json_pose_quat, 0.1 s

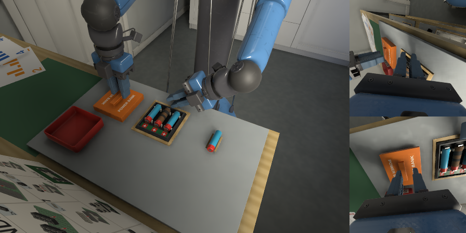R 468 -123 71, 0 0 -100, 9 100 0, 28. L 413 21 37, 3 -79 -61, 13 61 -78, 14. Base. Camera 850 210 501, -61 -26 -75, -39 92 0
{"right": {"position": [0.468, -0.123, 0.071], "rotation": [0.000, -0.044, -0.999, 0.001], "gripper": 0.028}, "left": {"position": [0.413, 0.021, 0.037], "rotation": [0.043, 0.052, 0.896, -0.439], "gripper": 0.014}, "base": [0.000, 0.000, 0.000]}

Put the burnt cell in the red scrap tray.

{"right": {"position": [0.472, -0.079, 0.070], "rotation": [0.003, -0.044, -0.999, 0.001], "gripper": 0.021}, "left": {"position": [0.421, 0.020, 0.035], "rotation": [0.050, 0.052, 0.897, -0.437]}}
